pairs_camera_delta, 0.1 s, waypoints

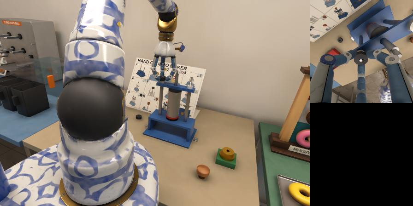R 34 -114 793, -6 90 43, 5 43 -90, 27, tips 0 -22 147, 18 11 147, -19 11 147. Base. Camera 511, 5 -90 -44

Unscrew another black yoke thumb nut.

position x=+1 y=-1 z=+0 rotation rx=+1.8 ry=-30.9 rz=-15.1 grip=-16 thumb thumb_x=+0 thumb_y=+8 thumb_z=-3 index index_x=-10 index_y=-6 index_z=-5 middle middle_x=+11 middle_y=-6 middle_z=-5 | base forward=+0 left=+0 turn_left=+0.0
